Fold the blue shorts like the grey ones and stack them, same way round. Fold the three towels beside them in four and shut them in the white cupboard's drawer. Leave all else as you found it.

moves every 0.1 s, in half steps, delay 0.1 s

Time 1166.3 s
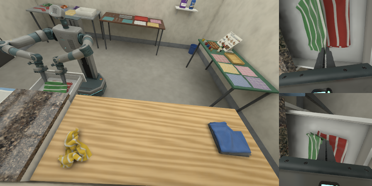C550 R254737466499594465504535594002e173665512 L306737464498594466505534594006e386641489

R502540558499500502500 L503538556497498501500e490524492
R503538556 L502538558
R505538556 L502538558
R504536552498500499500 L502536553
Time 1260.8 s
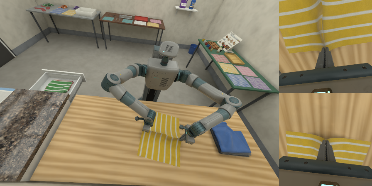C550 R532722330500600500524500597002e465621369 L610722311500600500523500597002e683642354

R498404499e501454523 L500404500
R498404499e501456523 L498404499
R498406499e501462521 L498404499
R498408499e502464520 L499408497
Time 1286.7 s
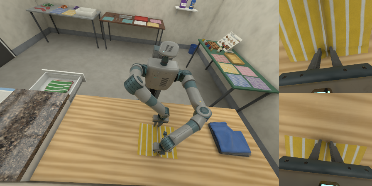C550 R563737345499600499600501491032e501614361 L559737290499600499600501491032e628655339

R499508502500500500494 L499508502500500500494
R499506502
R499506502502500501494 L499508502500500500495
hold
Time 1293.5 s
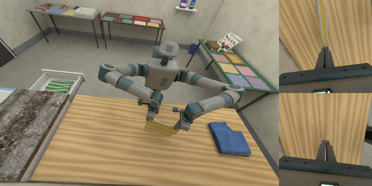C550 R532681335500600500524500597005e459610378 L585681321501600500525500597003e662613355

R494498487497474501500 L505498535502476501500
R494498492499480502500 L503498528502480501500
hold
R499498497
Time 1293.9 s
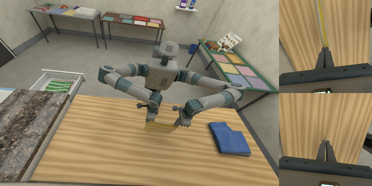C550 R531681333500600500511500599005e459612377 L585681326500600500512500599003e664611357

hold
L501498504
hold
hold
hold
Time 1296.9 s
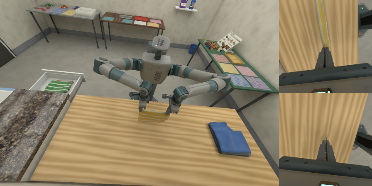C550 R517681357499600500510500600003e444612402 L571681352500600501510499599003e650611382

B444459500
B442458500
B442457500
B442457500
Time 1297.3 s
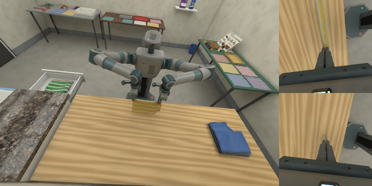C550 R502681382500600500510500600003e429612427 L556681377500600501510499599003e635611407

B444458500
B446461500
B449463500
B452465500
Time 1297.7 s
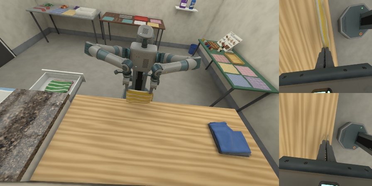C550 R486681408500600500510500600003e414612452 L540681403500600501510499599003e620611433

B457468500
B463473499
B469477499
B475482500
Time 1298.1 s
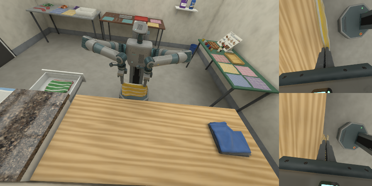C550 R476681426500600500510500600003e402612472 L530681421500600501510499599003e608611453

B482487501
B489492500
hold
B499496500
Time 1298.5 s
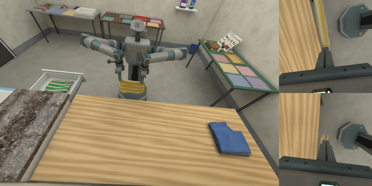C550 R469681437500600500510500600003e397613481 L523681431500600501510499599003e603611461

B500492500
B499486500
B498480500
B497474500
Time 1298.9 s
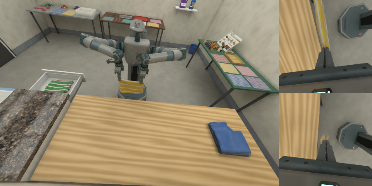C550 R467681437499600500510500600003e394612482 L521681431500600501510499599003e600611462

B497469500
B496465500
B496460500
B496455500
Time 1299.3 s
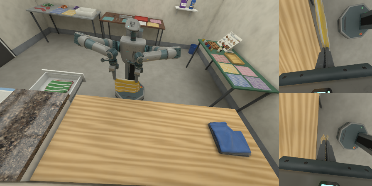C550 R454681440499600500510500600003e382612484 L508681434500600501511499599003e587611465

B495450500
B495446500
B494442500
B494439500
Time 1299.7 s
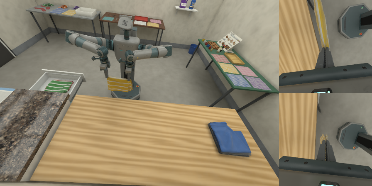C550 R434681444499600500510500600003e361612488 L488681438500600501510499599003e567611469

B494436500
B494433500
B493430500
B493428500
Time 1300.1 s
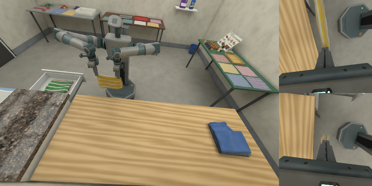C550 R407681449499600500510500600003e335612494 L461681443500600501510499599003e540611474

B493427500
B493426500
B492424499
B492424499
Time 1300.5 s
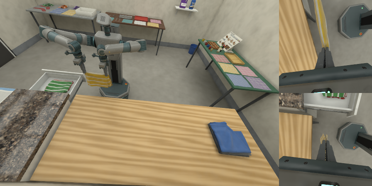C550 R376681455500600500510500600003e304612500 L431681450500600501510499599003e510611480

B493424500
B493425500
B493425500
B493427500
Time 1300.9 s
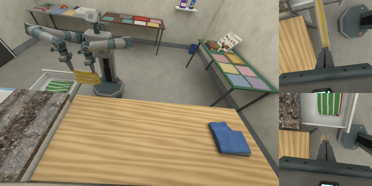C550 R344681461500600500510500600003e272612506 L399681456500600501511499599003e478611486

B493429500
B493431500
B493433500
B494436500
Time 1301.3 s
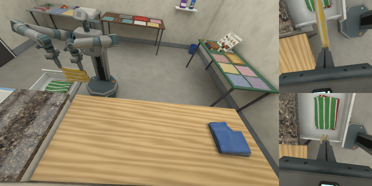C550 R314681467500600500510500600003e242612512 L368681462500600501511499599003e448611492

B494439500
B495443500
B495447500
B495451500
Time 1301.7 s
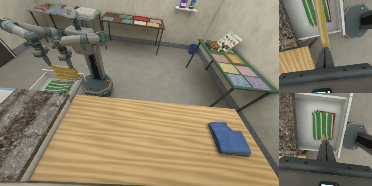C550 R288681472500600500510500600003e216612517 L343681467500600501511499599003e422611497

B495455500
B496460500
B497466500
B497471500
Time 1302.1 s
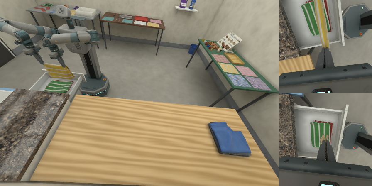C550 R269681476500600500510500600003e197612521 L323681471500600501511499599003e403611501

B498476500
B498481500
B499487500
B499492500
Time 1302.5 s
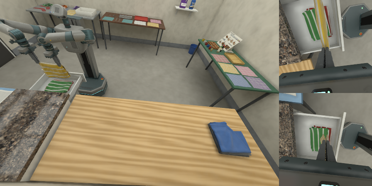C550 R259681478500600500510500600003e187612523 L313681473500600501511499599003e392611503

hold
hold
hold
hold
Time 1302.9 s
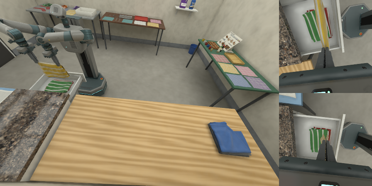C550 R257681479500600500510500600003e185612524 L311681473500600501511499599003e390611504

hold
hold
hold
hold
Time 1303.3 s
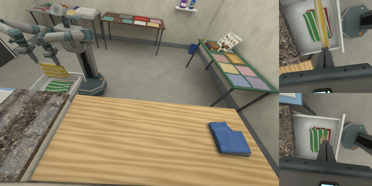C550 R257681479500600500510500600003e185612524 L311681473500600501511499599003e390611504

hold
hold
hold
hold
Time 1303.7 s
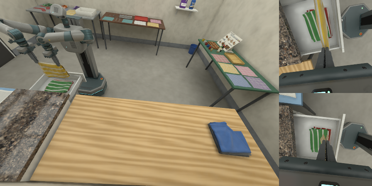C550 R257681479500600500510500600003e185612524 L311681473500600501511499599003e390611504

hold
hold
hold
hold
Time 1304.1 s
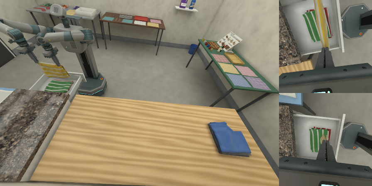C550 R257681479500600500510500600003e185612524 L311681473500600501511499599003e390611504

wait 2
R497500491 L496500492
R493504477496498501500 L494504481496498501500
R486510458494498500500 L487510462494498500500
R483516442492496499500 L483516448491496501500
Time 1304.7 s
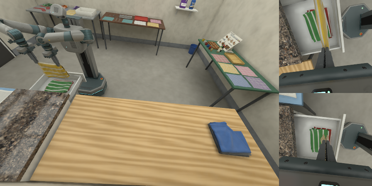C550 R257681478500600500510500600003e185613523 L311681473500600501511499599003e390611503

R480520432492496499500 L481520441491496501500
R481524429489496501500 L482524439489496501500
R482526431489496501500 L484526438489496501500e470516482
R484526432489496501500 L484528438489496501500
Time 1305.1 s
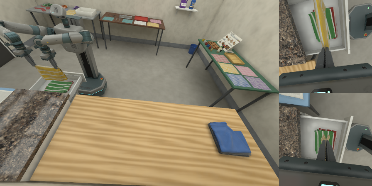C550 R254684469500600496508504600003e185616521 L308684465500600497509503600003e386614501

R484528434489496501500 L486530441489496501500
R486530434489496501500 L488532441489494501500
R488532435489496501500e515524480 L488534439487494500500
R491534436489496501500 L490534440489496501500
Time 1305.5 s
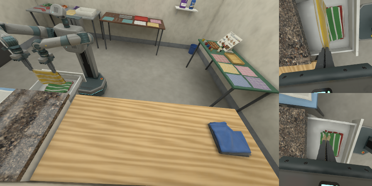C550 R251689456500600491506509599003e186621518 L306689454500600491506509599003e382616498

R492536434489498501500 L493536439487498500500
R494538435487498500500 L495538437487498502500
R495542431487500500500 L496544434487500502500e476532482
R497546432485500501500 L498546430487500502500
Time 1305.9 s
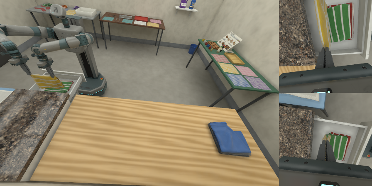C550 R250695446500599486504514599003e189624515 L304695444500599485504515599003e379621495

R499550432487500502500 L498550434487500500500
R499552439487500502500 L500552437487500500500
R500554449487500500500 L500554448485500499500
R500558460485500499500 L500558460487500500500
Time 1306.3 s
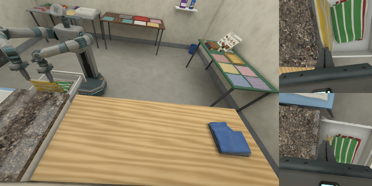C550 R249703435499598479504521598003e192630512 L304703433499598479504521598003e376626493

R499564477487500500500 L499562477487500502500e495534488
R499568489487500500500 L499568489489500501500
R501568498 L501568498489500501500
R501564504492500499500e496530494 L501564504491500501500
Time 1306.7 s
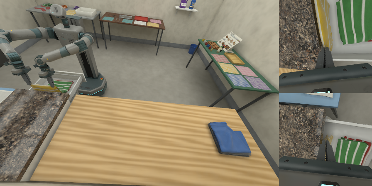C550 R249712430499596473504527596003e192636510 L304712427499596474504526596003e375631491

R502552520492498499500 L501552521491500501500
R502540539 L502540540
R503528562494500500500 L503528562494500500500
R502520577494500500500 L502520577494500500500e519492506
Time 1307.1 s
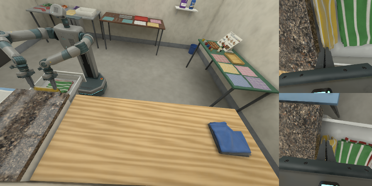C550 R249723431499595468504532595003e189639510 L304723429499595468504532595003e377634490

R503516581 L503516581e518486508
R503516581 L504514579
R504514573 L504512571
R502510564 L504512564
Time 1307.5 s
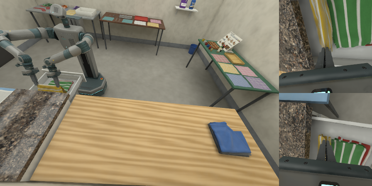C550 R250726443499594465504535594003e184638514 L304726441498594465504535594003e380632492

R502506551 L504508552
R502504540 L503506541
R502502526 L502502526
hold
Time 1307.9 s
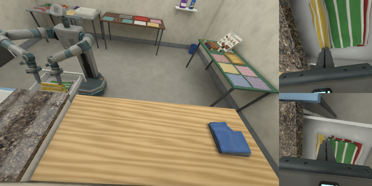C550 R250728452499594466504534594003e180638516 L305728450499594466504534594003e382632492

hold
hold
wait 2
R501504511 L501504511
R500510521 L500510521
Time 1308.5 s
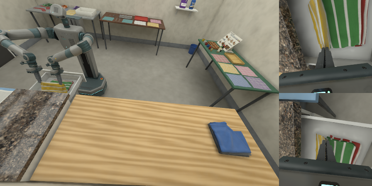C550 R250728453499594466504534594003e180638516 L305728451499594466504534594003e382632492

R499520535e497504501 L499520535
R500526546e495506503 L500528546
R500532552e493512502 L500532552
R500534557 L500536557
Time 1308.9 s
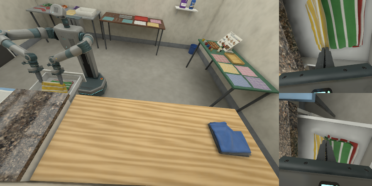C550 R250730457499594466504534594003e179638516 L305730454499594466504534594003e382633492

R500536557 L500536557
R500538557 L500536557
R500538557499500502500 L500536557500498500500e490520492
R500538557 L502538558e488522492
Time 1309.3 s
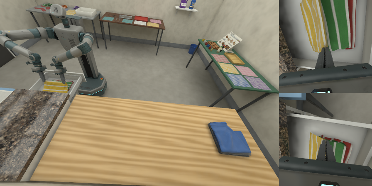C550 R250736466499594466504534594003e177641517 L304736464498594466504534594003e382636491

R503536556 L501538555e488524492
R501536555 L501536555e486530491
R502536551498500499500 L502534551498500499500e486528491
R502532547 L502532547e492526491
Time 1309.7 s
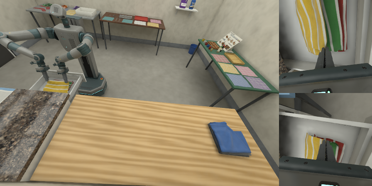C550 R250743475498594465504535594003e176645517 L305743472499594465504535594003e380639490

R502526539 L503524537e494522494
R501518528 L501518528e491516495
R501510517 L500510519
L501506511499500502500
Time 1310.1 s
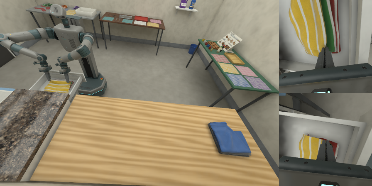C550 R250747480499593465504536593003e175649517 L305747478499594465504535593003e378643489

hold
hold
R501498503
hold
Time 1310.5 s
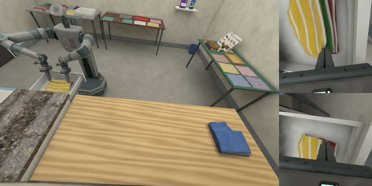C550 R250748482499594465504535593003e175650517 L305748480498594465504535593003e378643489

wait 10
R500490494 L500490494
R499482483 L499480483
R500468466 L500468466
R500458454 L500458454500500500500
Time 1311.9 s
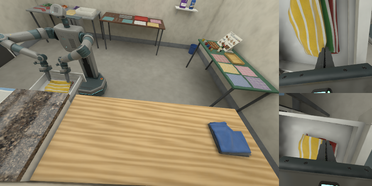C550 R250747481499594465504535593003e175649517 L305747479498594465504535593003e379643489

R501452446 L501454446
R500450443e511464499 L500452441501500498500
R500452441500500500500 L500452441
R500450441 L498452441500500500500
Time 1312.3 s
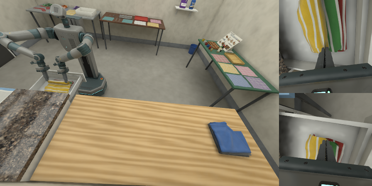C550 R250741473498594465504535594003e176645517 L305741471499594465504535594003e381638490

R501452439 L499452439
R499452439 L500452437e502476507
R500454437 L500454437
R500454437 L500454437
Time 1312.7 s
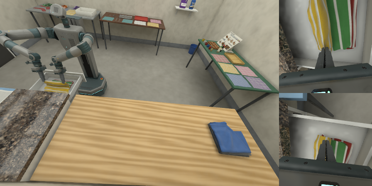C550 R250734463498594465504535594003e178640517 L304734461499594466504534594003e382634492

R500454437 L497456438
R500454437 L500456437
R500456437 L500456437
R500456437500500500500e530484487 L500456435500500500500
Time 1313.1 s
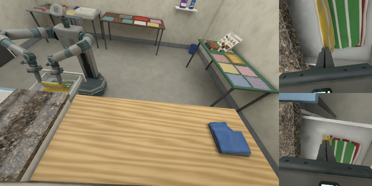C550 R250727453498594465504535594003e180637516 L304727451499594466504534594003e381631492

R500456437 L500456435
R500456435502500501500 L500456435
R501454437 L500454437502500501500e480494498
R500452441 L500454441
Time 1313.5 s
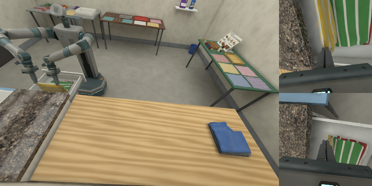C550 R250721444498594466504534594003e184635514 L304721441499594466504534594003e380630492

R500452449502500501500 L500452448502500501500
R499454458 L499454458
R500460466 L498460468502500501500
R499468477 L499470477
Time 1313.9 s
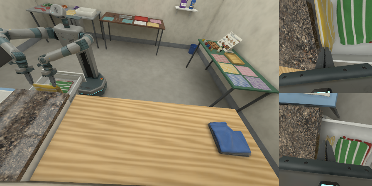C550 R250713434498595468504532595003e189633512 L304713431499595468504532595003e378628492

R500480487500500500500 L500480487
hold
hold
hold
